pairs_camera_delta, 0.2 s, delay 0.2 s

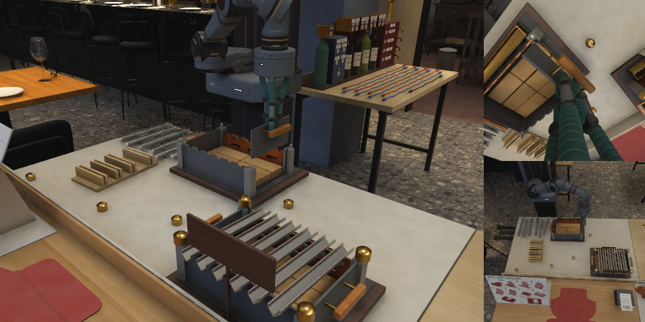R 79 -88 1054, 0 91 41, 75 27 -60, 9. Base. Camera 544, 0 -91 -41

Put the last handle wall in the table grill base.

position x=+1 y=+8 z=+2 rotation rx=+0.6 ry=-0.4 rz=-0.2 grip=-9 | base forward=+0 left=+0 turn_left=+0.0
